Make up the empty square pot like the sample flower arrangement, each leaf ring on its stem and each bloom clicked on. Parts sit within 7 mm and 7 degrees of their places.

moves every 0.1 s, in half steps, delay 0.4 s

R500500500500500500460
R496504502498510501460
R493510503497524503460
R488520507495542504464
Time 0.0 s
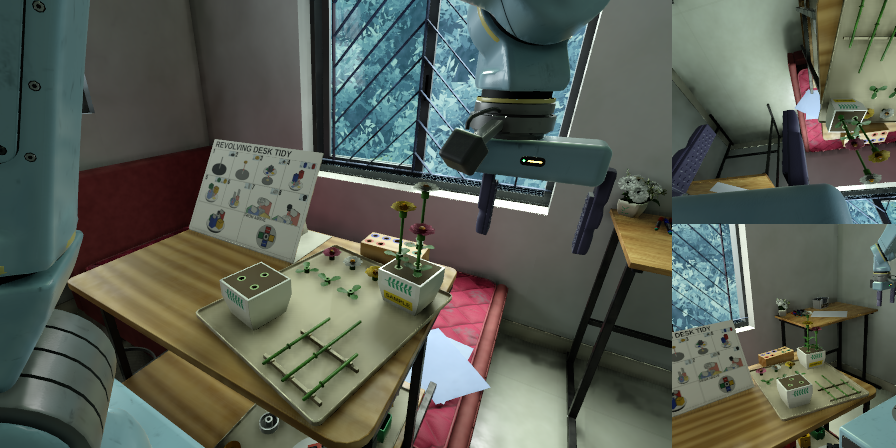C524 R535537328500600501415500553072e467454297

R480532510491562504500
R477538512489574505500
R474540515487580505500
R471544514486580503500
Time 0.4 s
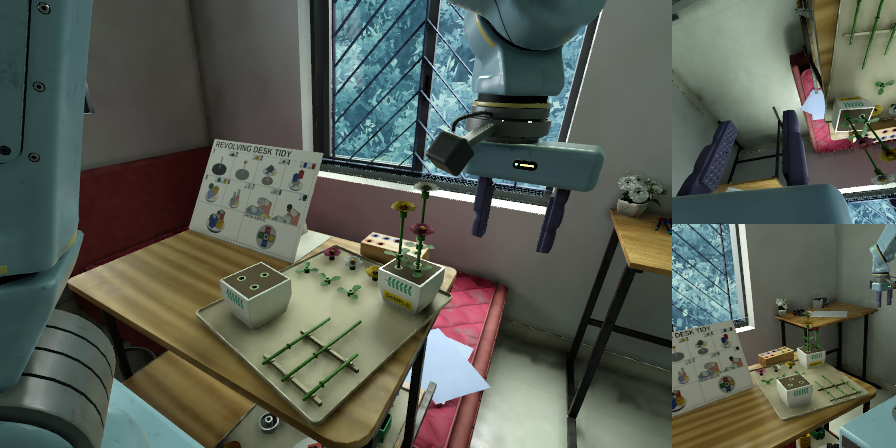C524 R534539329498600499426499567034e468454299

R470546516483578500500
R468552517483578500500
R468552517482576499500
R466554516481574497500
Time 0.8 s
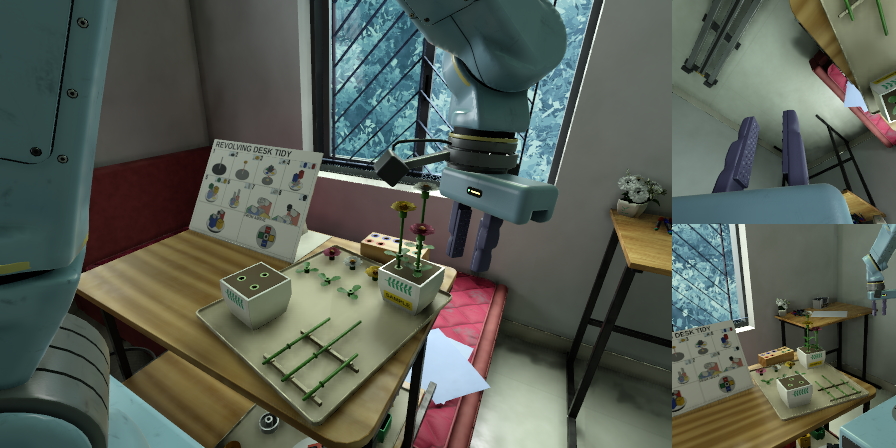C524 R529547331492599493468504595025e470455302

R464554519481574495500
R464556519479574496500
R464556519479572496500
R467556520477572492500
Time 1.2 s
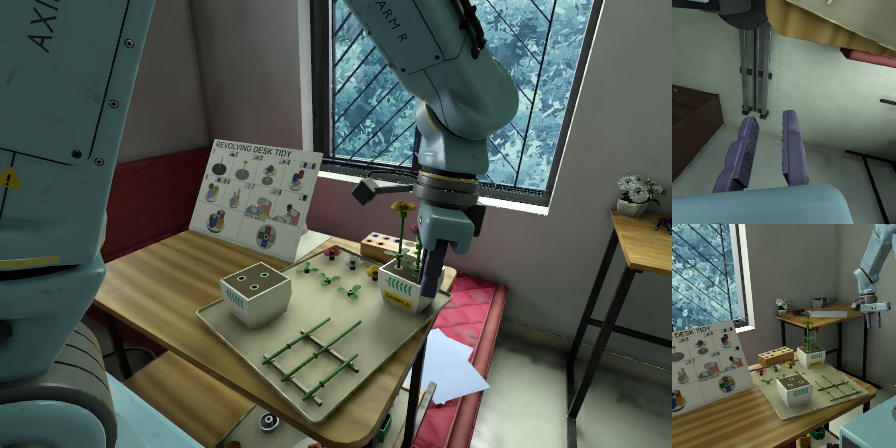C524 R521560335486598485532519593025e474458312

R466556518477572490500
R464556519477572490500
R466554518474570489500
R468552517471570488500
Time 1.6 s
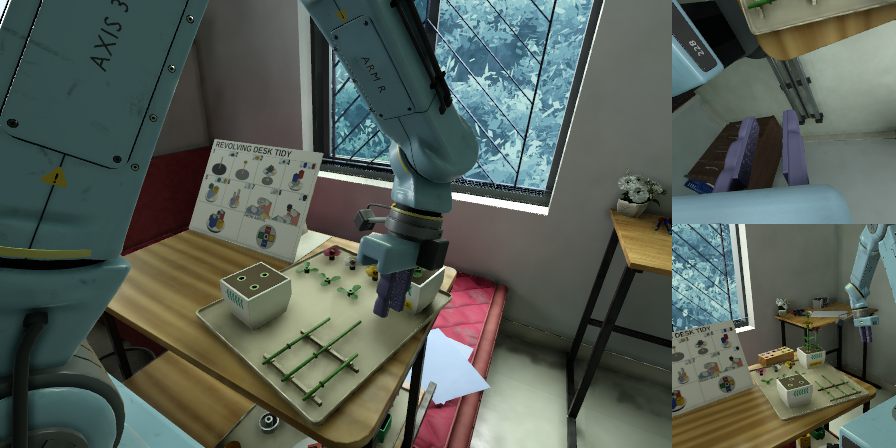C524 R513572339479595478577530557025e476463323

R467552515471572486500e498540564
R471548514470570484500
R473546513469570482500
R476542514472564483500
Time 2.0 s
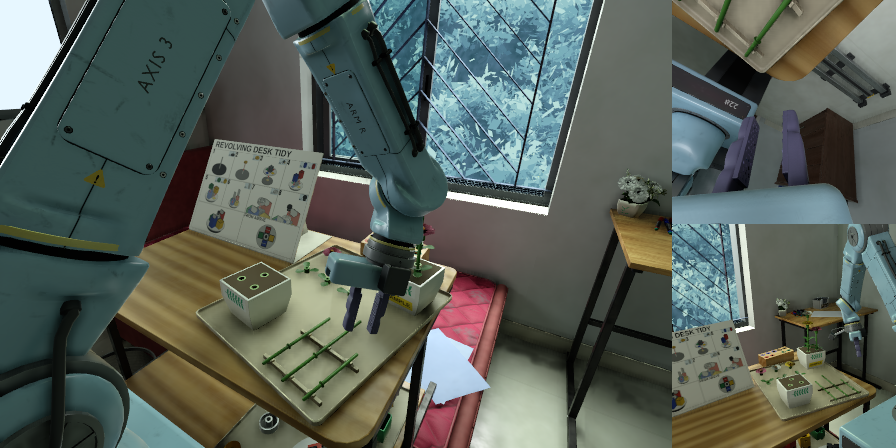C524 R507583343474593473595529510025e477469334

R479538511474556485500
R484532509480540489500
R488526507489524494500
R493516503494512496500
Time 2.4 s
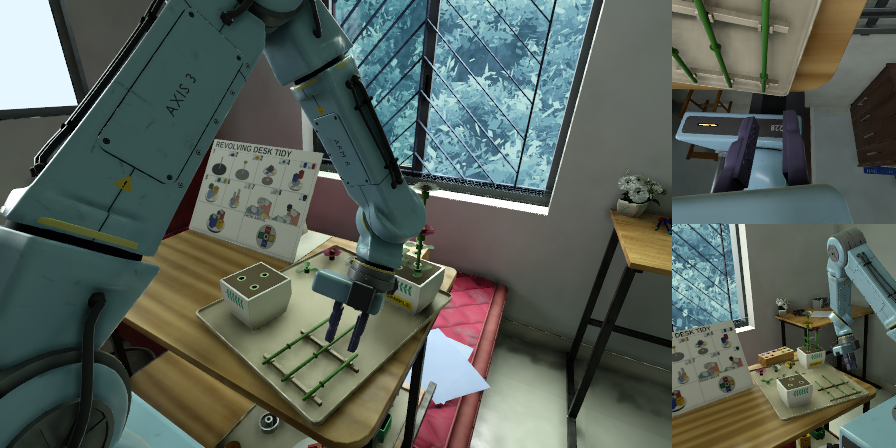C524 R499595346468588466585511449025e474481352

R498506501497504499500
hold
hold
R500502500
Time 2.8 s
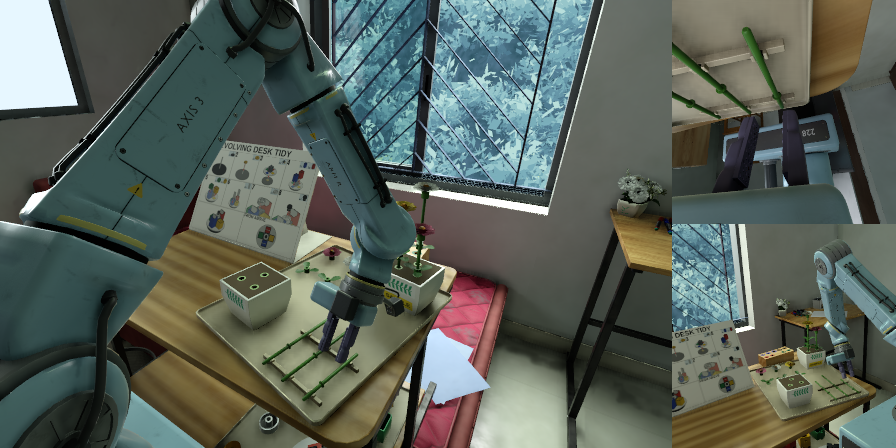C524 R497600348466587464572500431025e472487359

R498520501
R496540502
R496544502
R498536501
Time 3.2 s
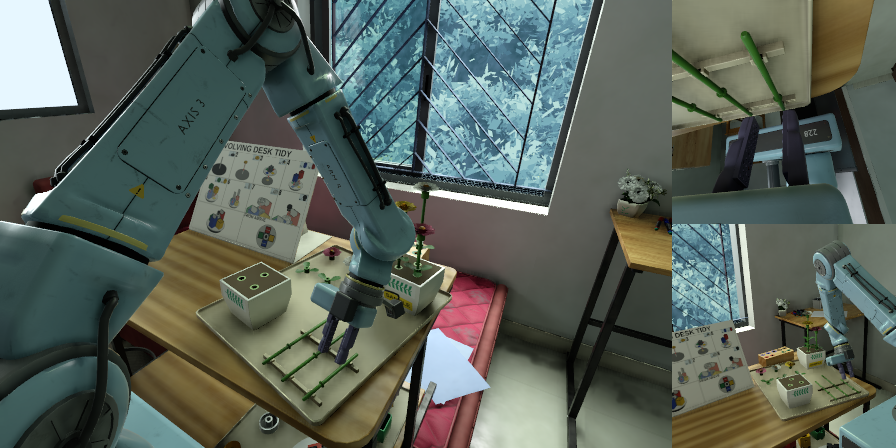C524 R497601348465586464572500431025e472488360

R500522500
R501506502502502499500
hold
R500500500500500500500
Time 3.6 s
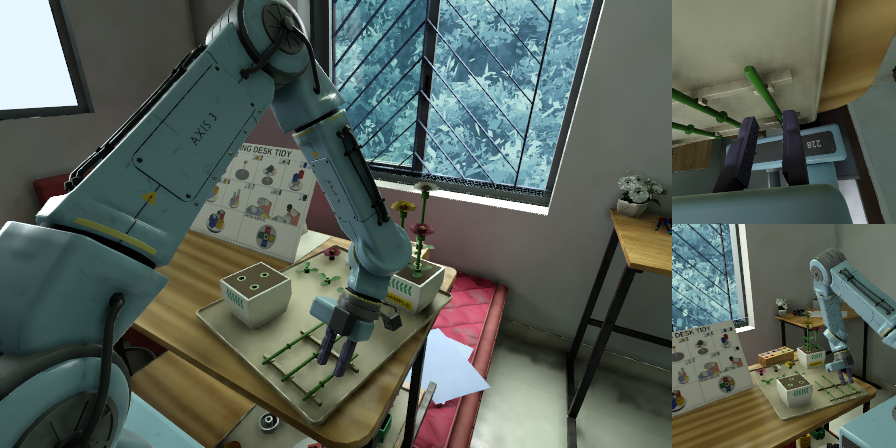C524 R496609348465586463572500431025e475494364

R500500500500500500481
hold
hold
hold
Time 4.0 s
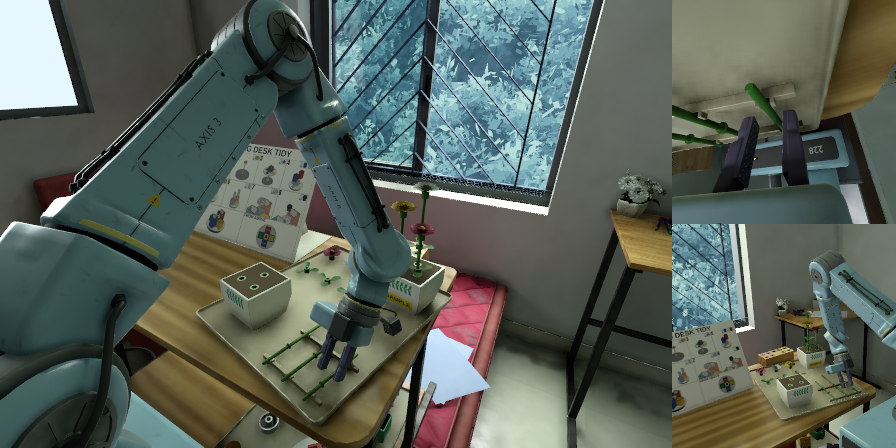C524 R496610348465587464572500430025e475495364

hold
hold
R503498497500500500497
R501484497500498500500
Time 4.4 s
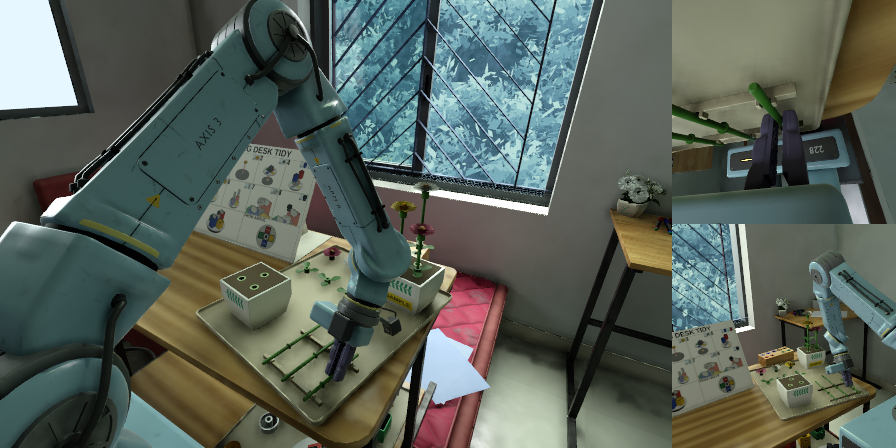C524 R496610349465587464572500430005e475494364

R499470498501494502500
R492460507507480512500e499466472
R483456518512462525500
R477456522519448536500
R472460527525440541500
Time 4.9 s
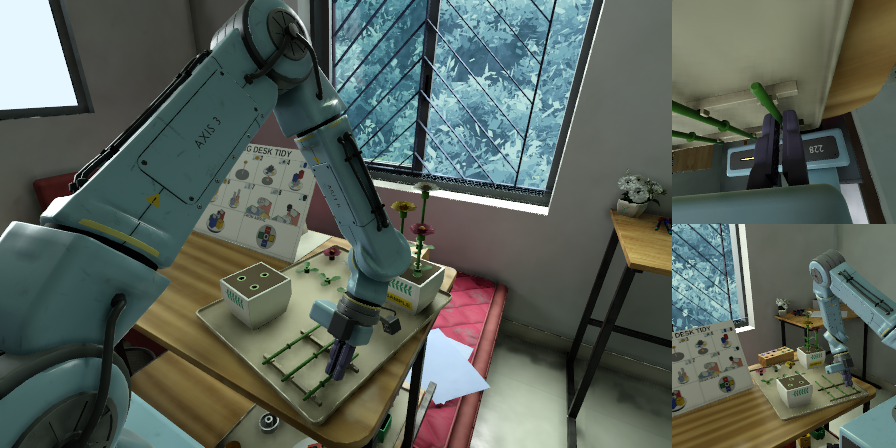C524 R496608348465587464572501431004e474492362

R469462530529438544500
R466460533530438546500
R463460537530440546500
R461462537531442546500
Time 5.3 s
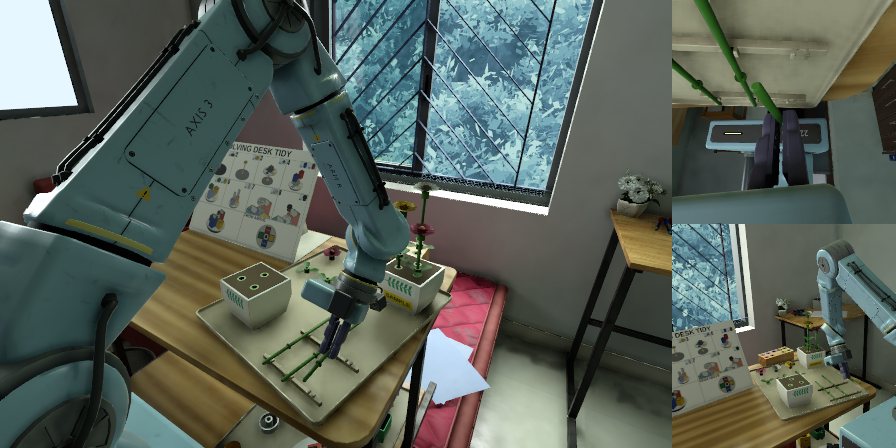C524 R493599351460584463586519453004e475486357

R458462541533444545500
R459462543536446546500
R459462543537448548500
R458464541538448547500
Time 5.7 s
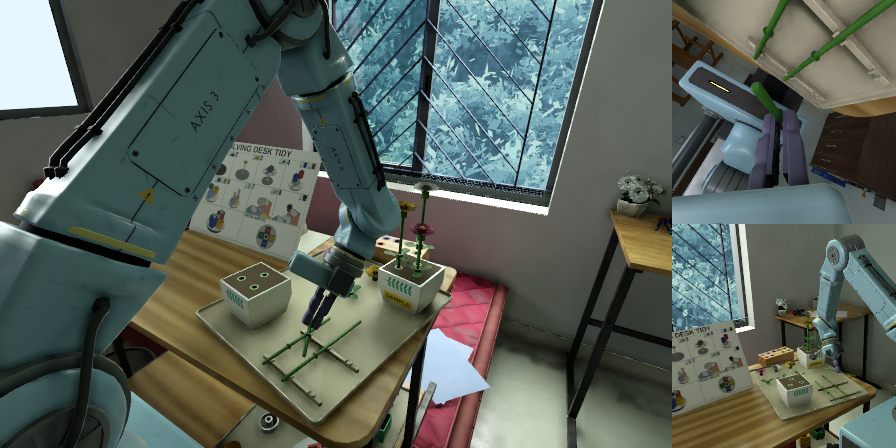C524 R484589359450577460581558509004e480481349

R458468541540450546500e527506491
R458468541543450547500e531512492
R460470540544452549500
R460474540546452550500
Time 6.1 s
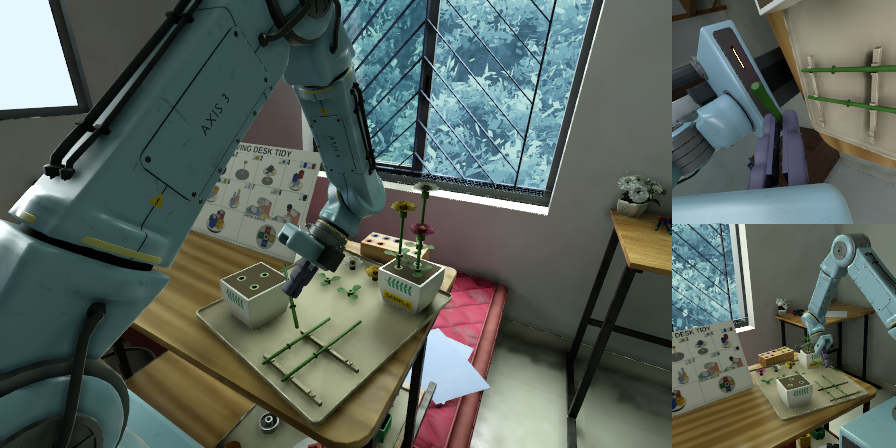C524 R476582367443570458550571550004e482480347

R465478536549454551500
R468482532548458550500
R471490529544464545500
R476498525539470538500
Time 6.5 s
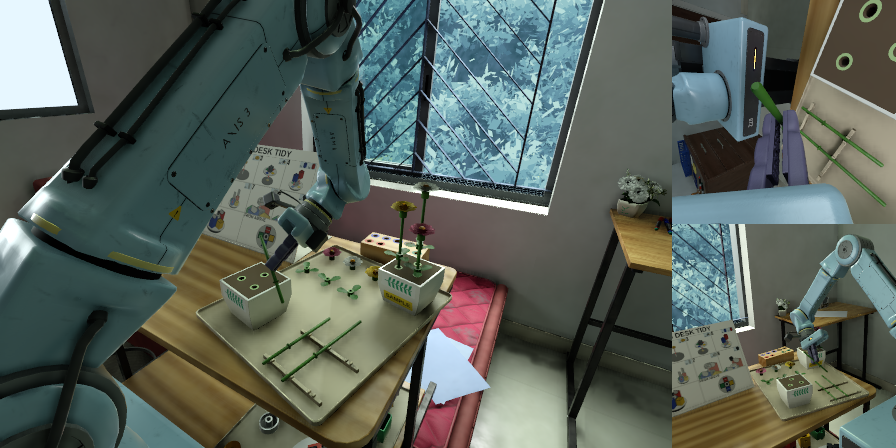C524 R466574377435561455494555584004e490484345

R481506516528478527500
R489512509515488516500
R493510505
hold
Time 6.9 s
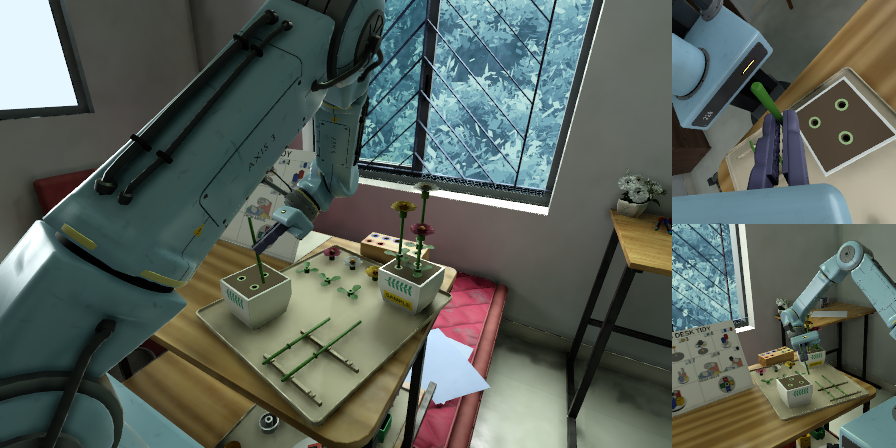C524 R459570384428552454454514588004e497491347

hold
hold
R500506496
R501510491501500502500
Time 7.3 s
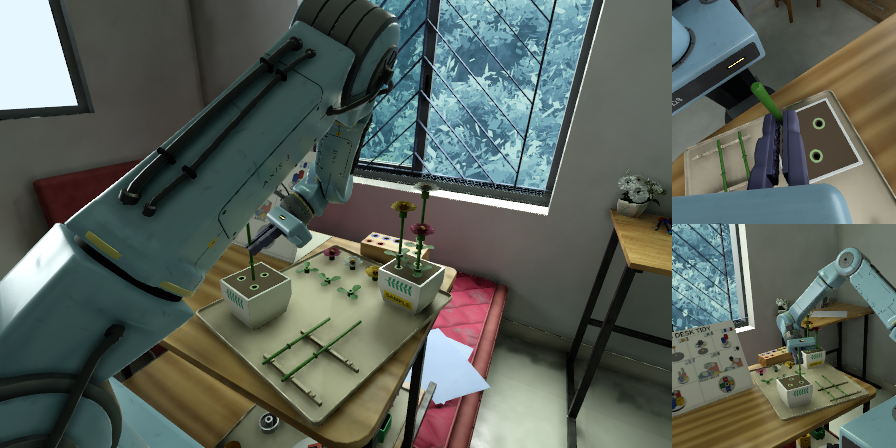C524 R457572386427549453446500584004e499494348

R501518493
R501526497
R500538500
R500544500
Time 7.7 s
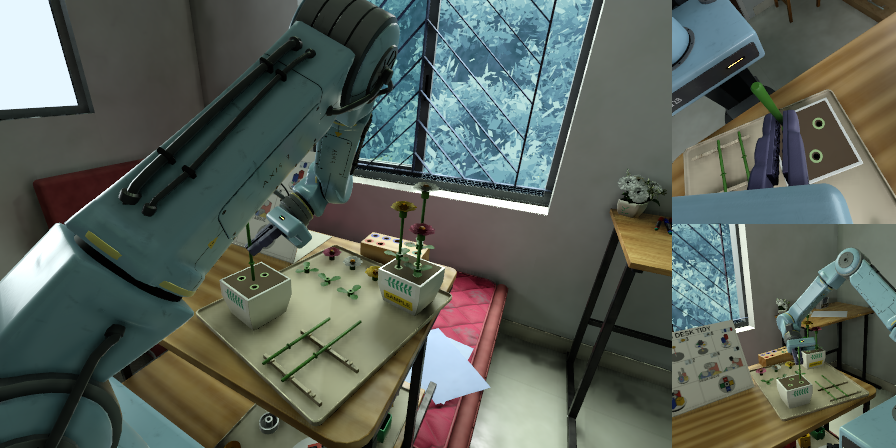C524 R457573385427550454447500585004e499494348

R498540501
R498526501
R500514500e507510501
Re506504498
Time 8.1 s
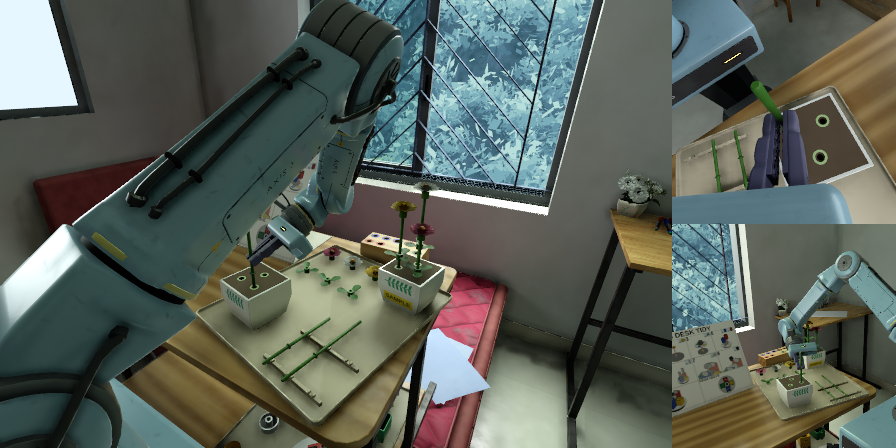C524 R457580385426549454447500585004e501499351

hold
hold
R500500500
hold
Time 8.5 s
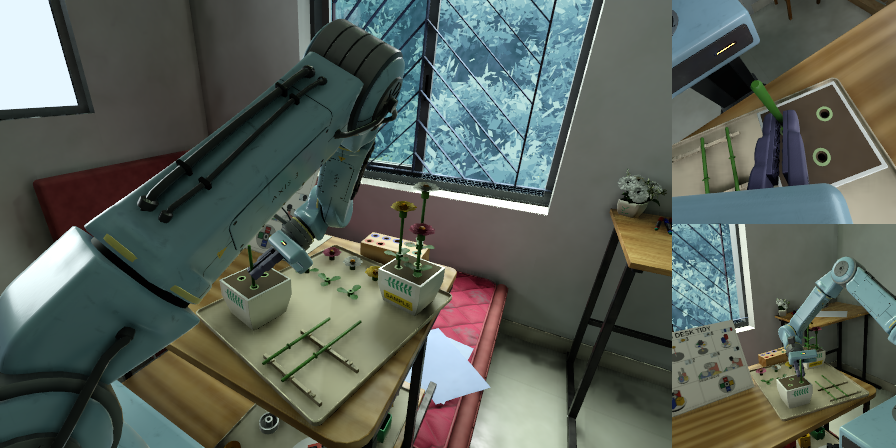C524 R457584385426549454447500585004e502502352

hold
hold
R500500500500500500520
hold
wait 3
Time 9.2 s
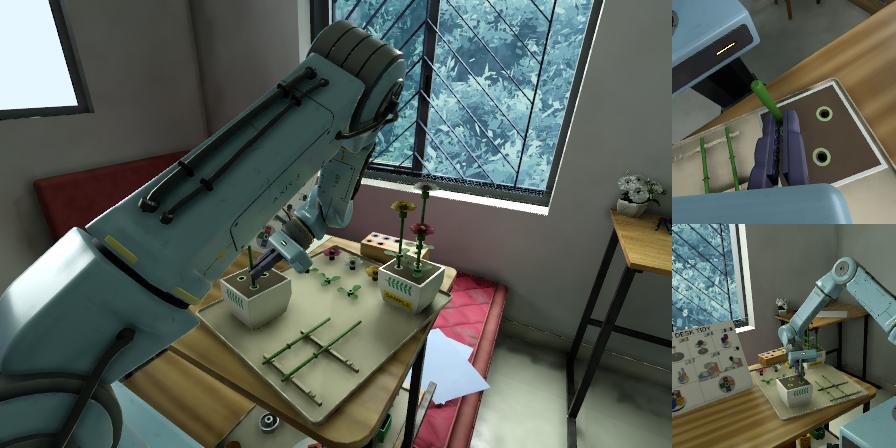C524 R457584385426549454447500585004e502502352

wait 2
R497500503
R500498506
R512490513
R524486523506496500500
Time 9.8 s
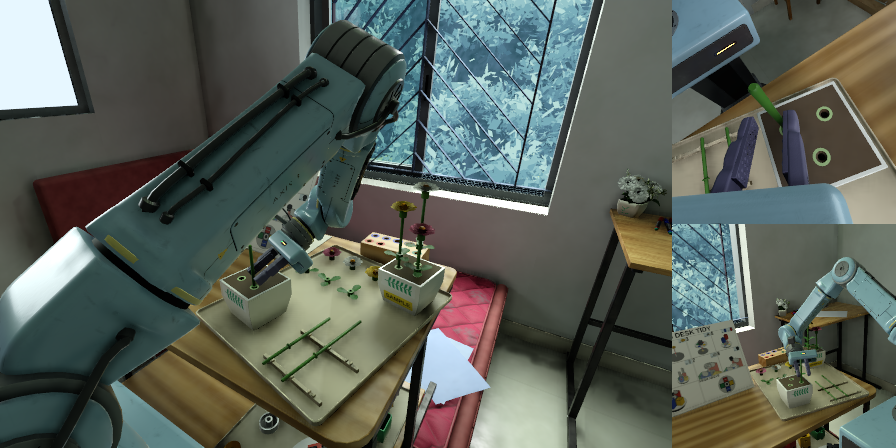C524 R457584385426549454447500585026e502502352

R533488534521488498500
R538496541535478496500
R541504544551464492500
R542514550558454489500
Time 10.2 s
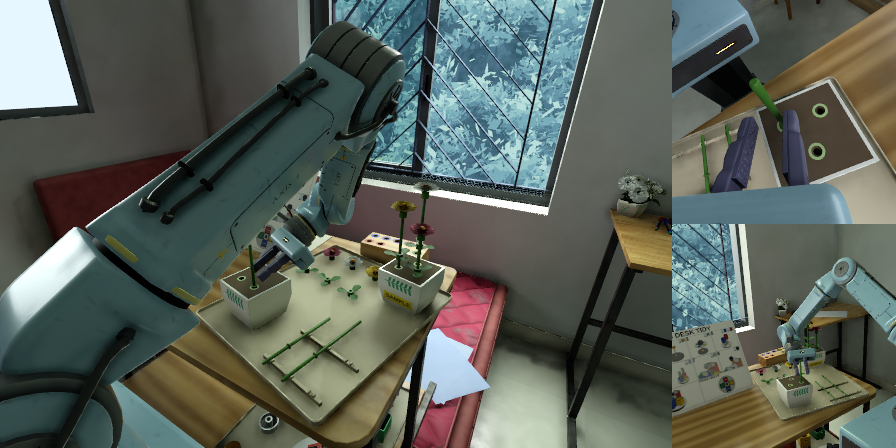C524 R459582388427550454446498584026e502502352

R541520554558450487500
R540526557553446487500
R540528555549442487500
R537532554545438484500
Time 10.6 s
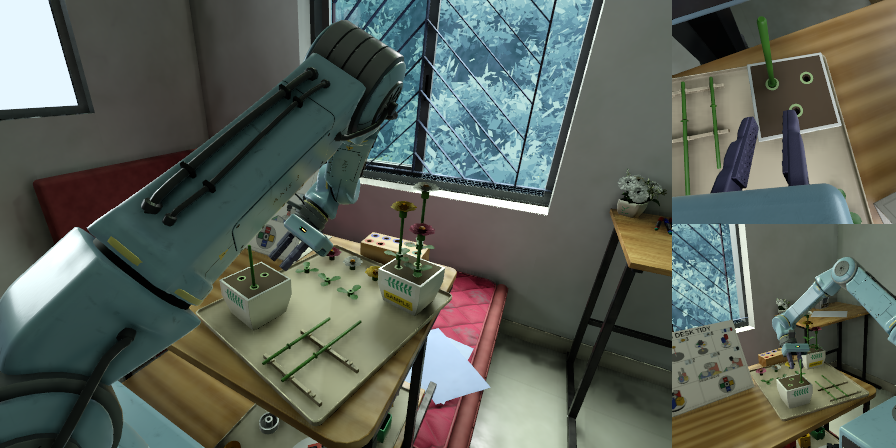C524 R468583398441569458426475563026e501501352

R538534551540436482500
R536536550535434479500e487514520
R531540546531430476500
R526540537525432477500
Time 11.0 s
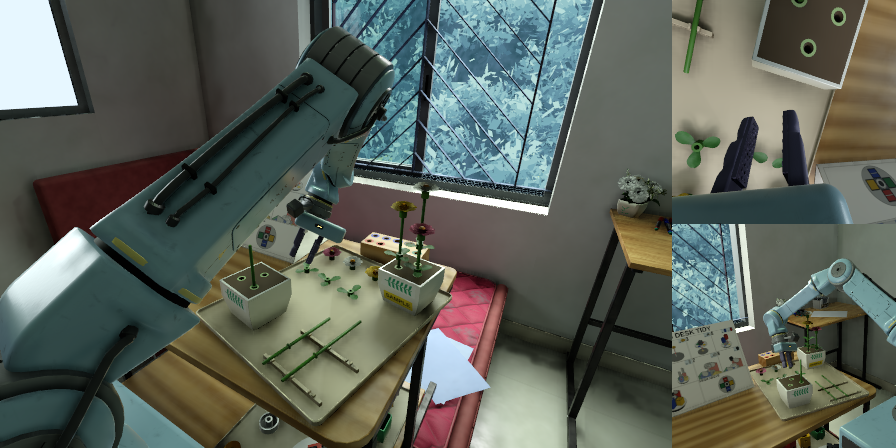C524 R477589410465588467406468514026e498503356

R519536525519438477500
R513530516513450480500
R507520508507464486500
R503514503503478490500
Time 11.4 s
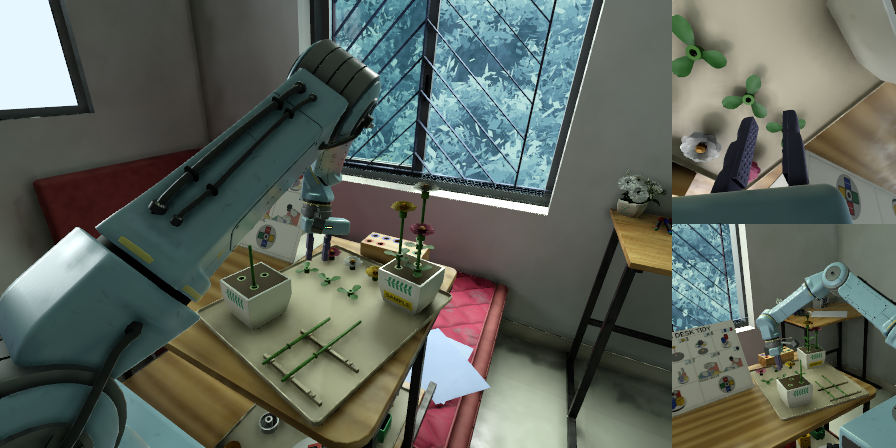C524 R483596419491597478408484466026e496505360

R502506499502490495500
hold
hold
hold
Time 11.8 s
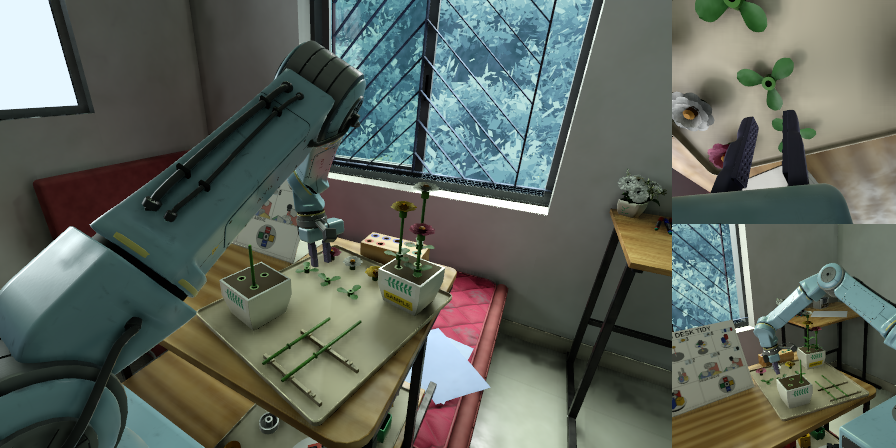C524 R486602422511598486424499435026e491506363

R499520498
R498536496
R500540496
R502530499500502500500
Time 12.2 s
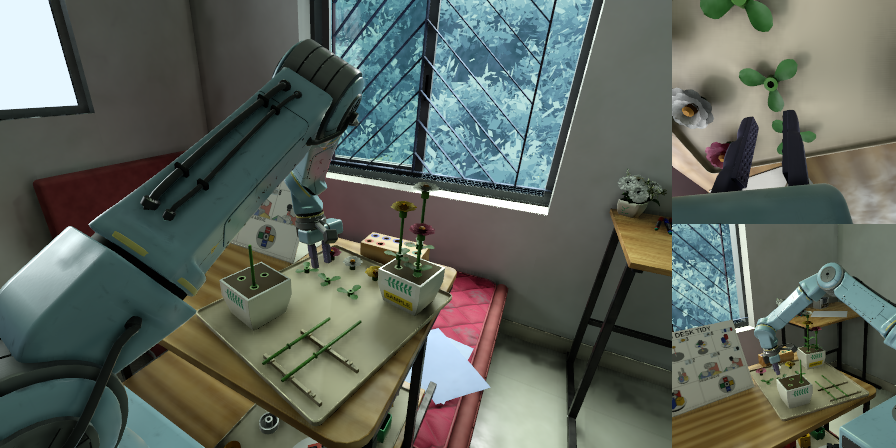C524 R486602422511599487425500434026e491505363

R500518500
hold
hold
hold
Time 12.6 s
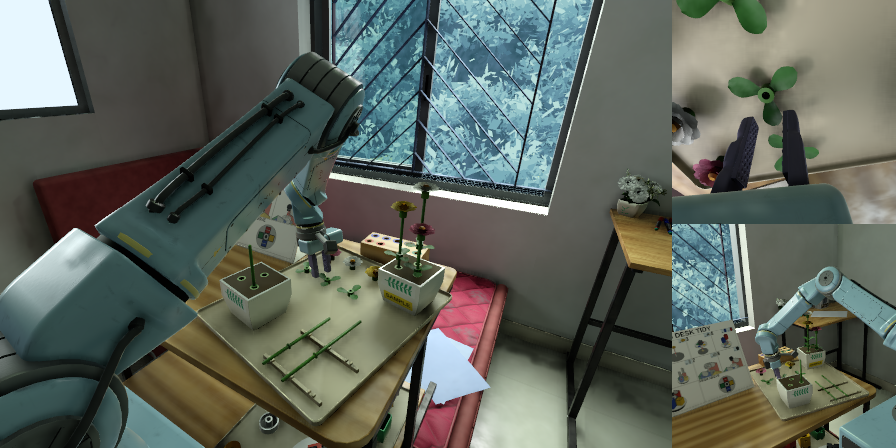C524 R486610421511598487424500435026e492510365

R500500500500500500489
hold
hold
hold
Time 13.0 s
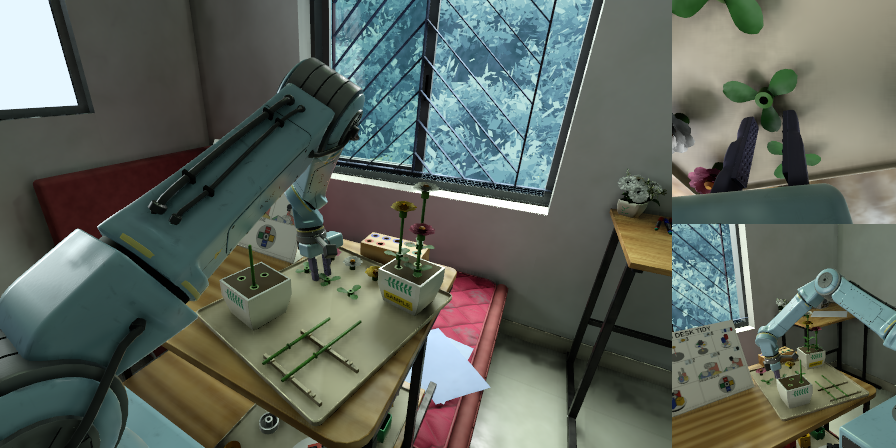C524 R486610421511598487424500435026e492510365

R500496500
R500484500
R496468500e502482488
R481444497
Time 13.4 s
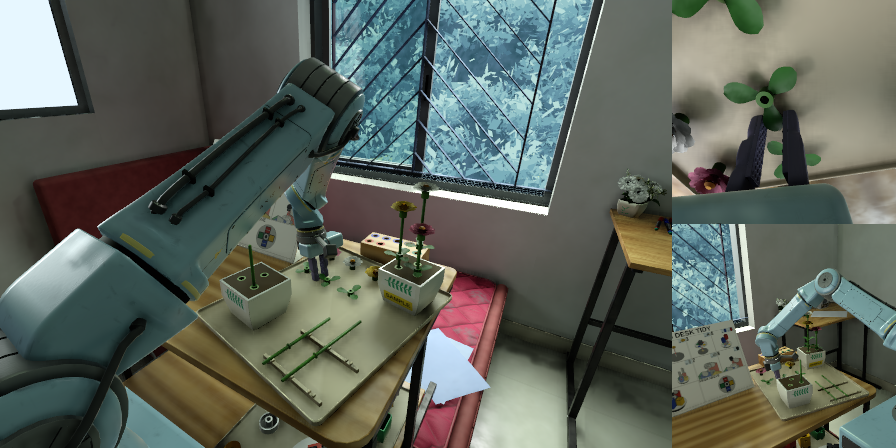C524 R486610421511598487424500435017e492510365

R464424491500498500500
R442408480500496500500
R427402469500496500500
R419406455500496500500
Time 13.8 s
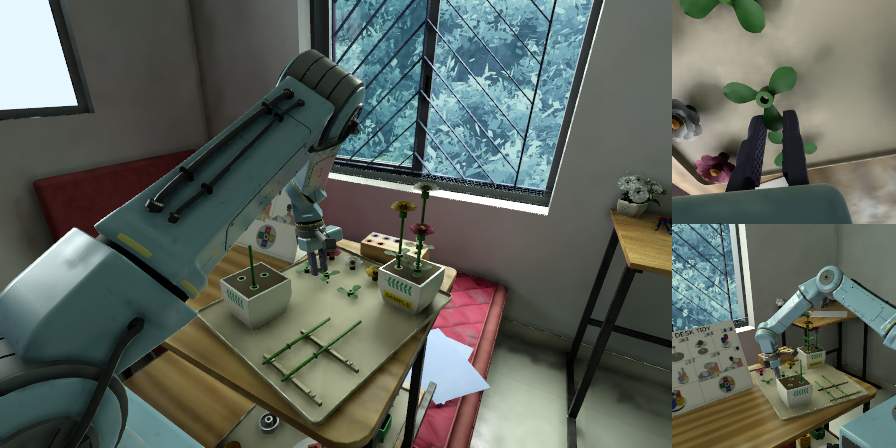C524 R485603421511599487424500435017e491505363

R417408445498494501500e464424450
R421416433498494501500
R425426422498496501500
R437442420500496500500
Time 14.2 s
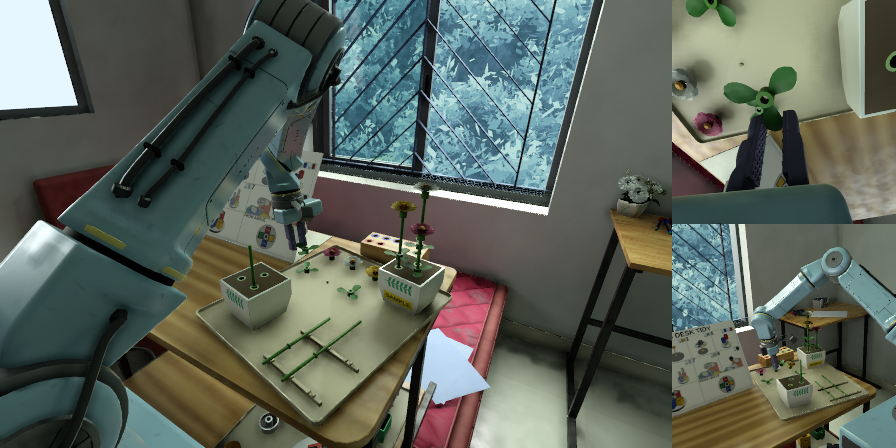C524 R470583414512599488426501433017e483488355

R455460426500496500500
R471480440499496503500
R484496461
R494502481
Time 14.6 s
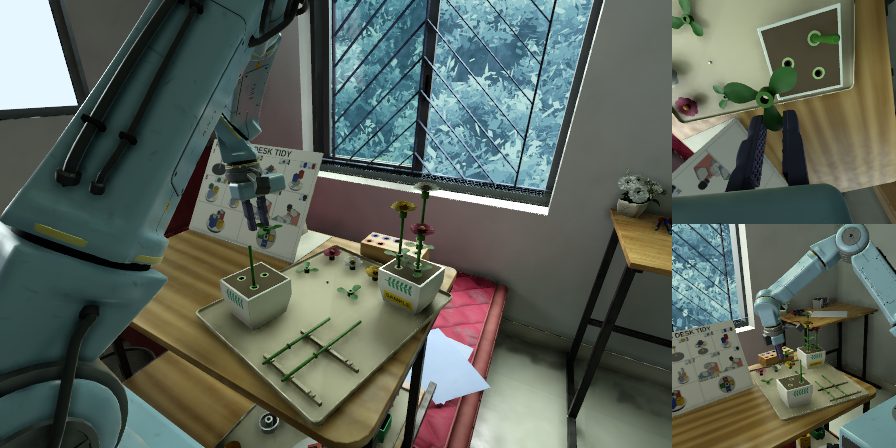C524 R455568400513598488429501430017e477476345

hold
hold
hold
hold
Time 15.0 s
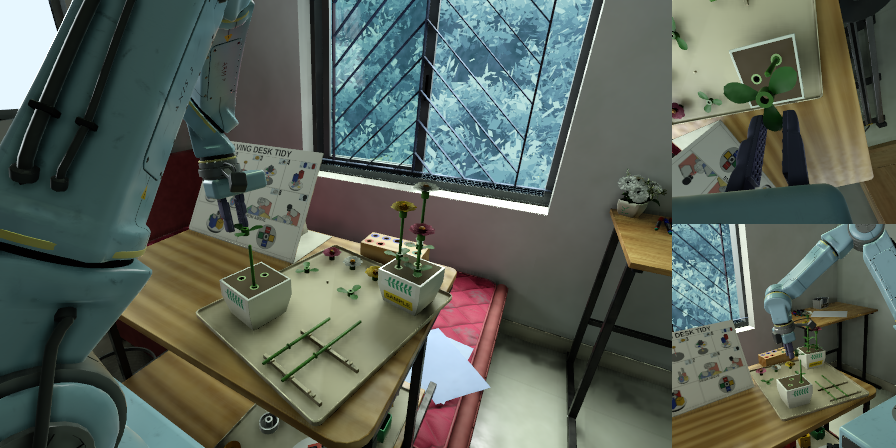C524 R450564389512599488430500428017e472467335

R509504496500508500500
R518510491500514500500
R514518492e514508503
R506522498
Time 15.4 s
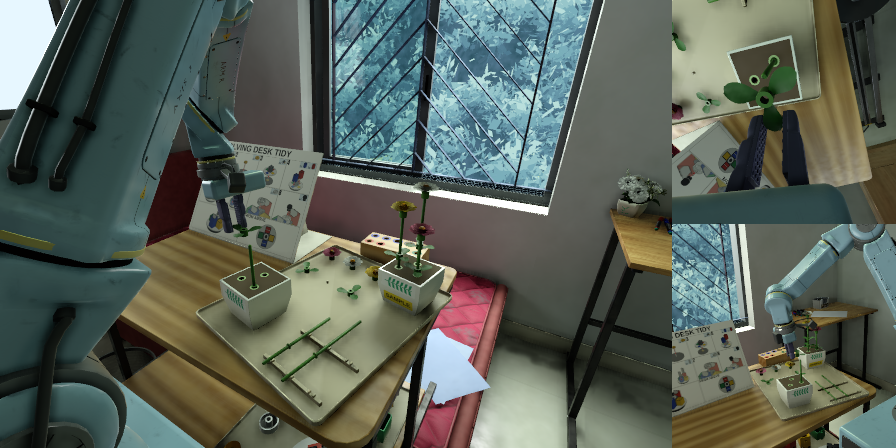C524 R450564389512599488430500428017e472467334

R501528502
R500534500
R500550500
R500564500
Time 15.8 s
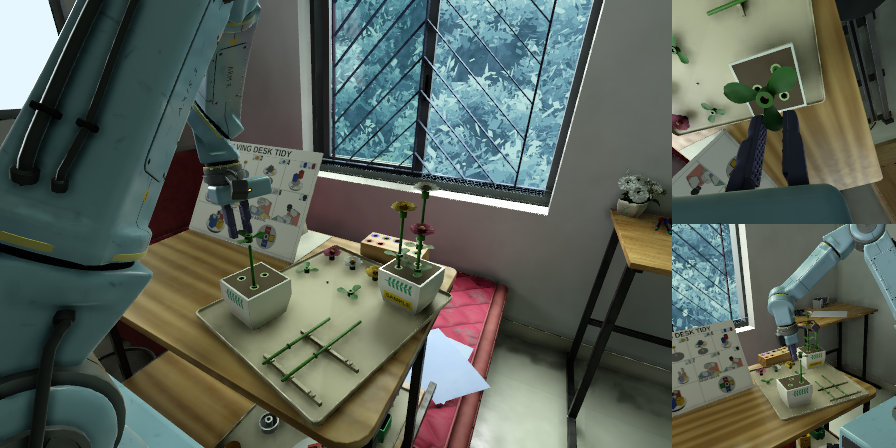C524 R452568387511599487426500433017e474468335

R499570498
R499564498
R500548500
R500530500
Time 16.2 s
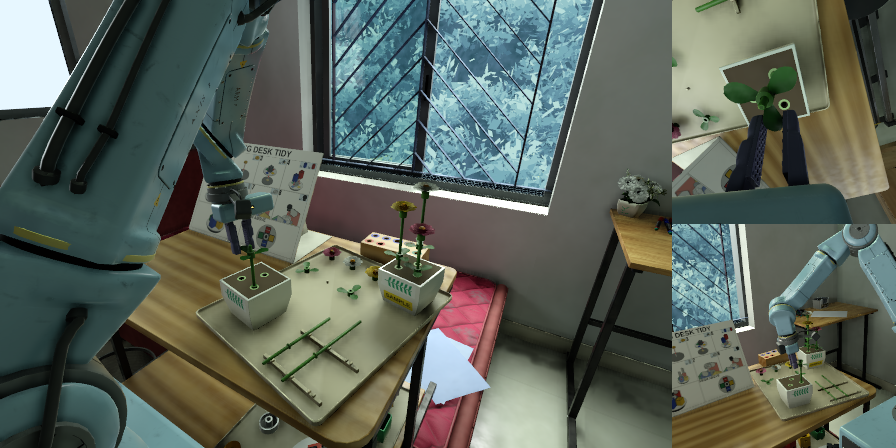C524 R452578387511599487426500433017e476473342

R499514498
hold
hold
hold
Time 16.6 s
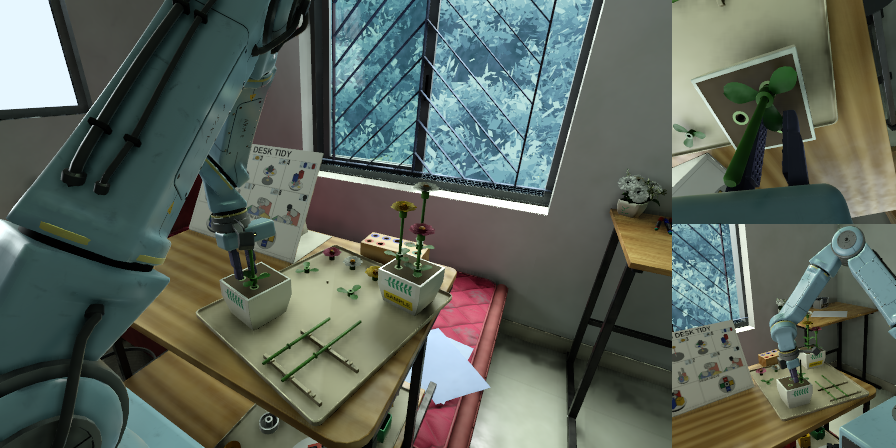C524 R452589387511599487426500433017e477478347

R500500500500500500508
hold
hold
hold
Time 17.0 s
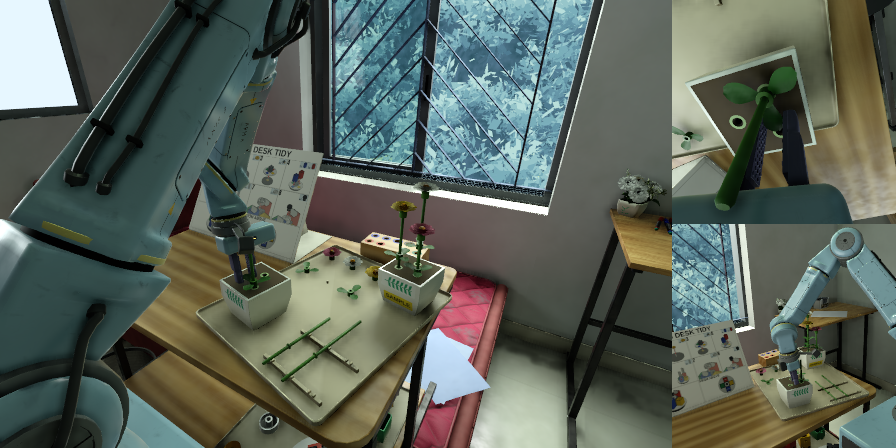C524 R452590387511599487426500433017e477479348

R500492500
R497478499
R495456498e500478474
R491432495498498501500
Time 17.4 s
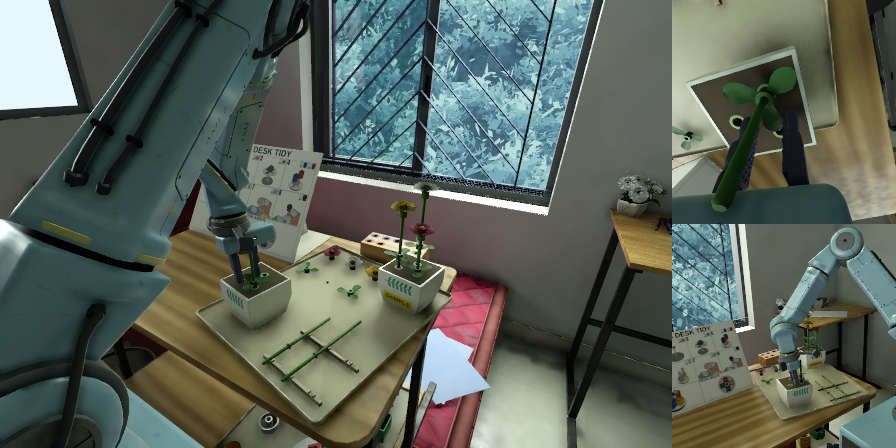C524 R452590387511599487426500433025e477479348

R493412492497490503500
R495396487495482509500
R505402481493468516500
R519424473490452523500
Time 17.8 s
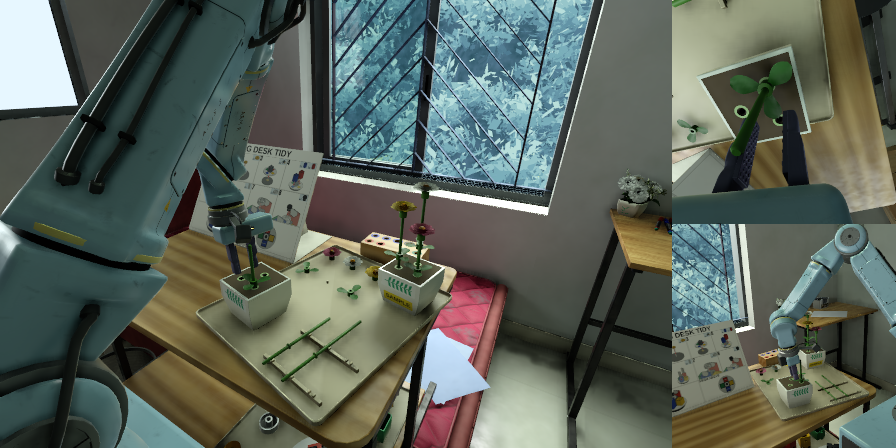C524 R451580387511599487426499432025e476474343

R537462468488442529500e552500453
R550498464489438531500e573520466
R560528461491438532500e585534476
R560548463493442531500
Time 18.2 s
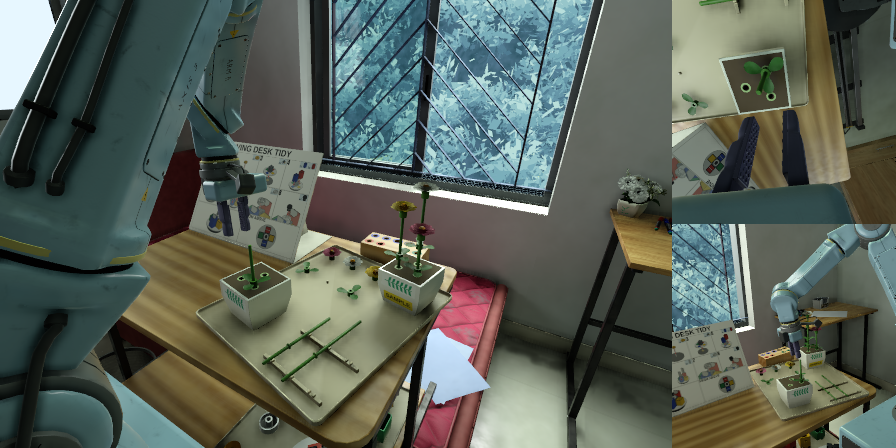C524 R452560382504599484445489417025e477465328

R562562466498446531500
R560570467499448530500
R562574466501450530500
R559576470501452530500
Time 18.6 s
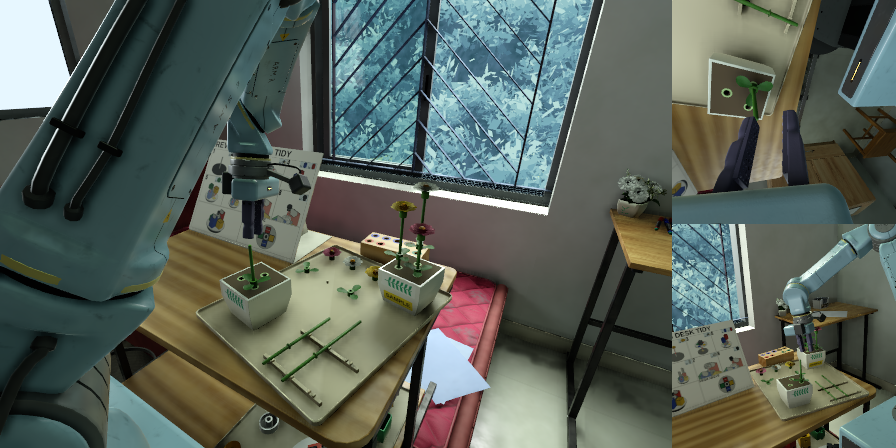C524 R464564374490597476492475403025e494472322

R555576471504452531500
R554576474506450532500
R549570476506454530500e563582485
R539562480505460528500
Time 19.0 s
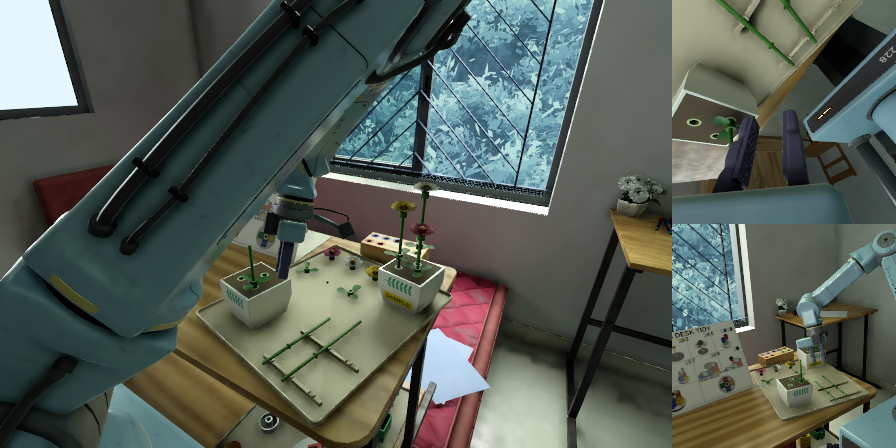C524 R477580367478593470534478408025e513487320

R530550484505470522500
R520536490505482511500
R511520495502492506500
R504508498
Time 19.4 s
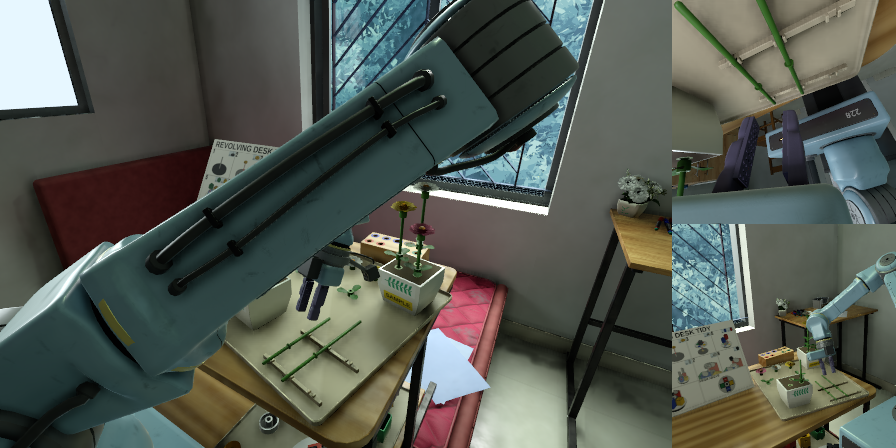C524 R488596362468588465566494425025e527504317

hold
hold
R500500500
R500510500
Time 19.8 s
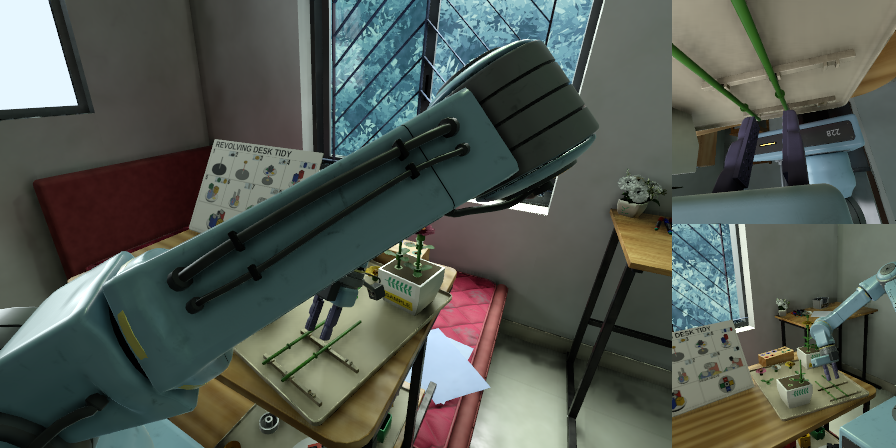C524 R491601361466586463573500431025e530510316

R501530497
R500540496500502500500
R499538498
R498526501
hold
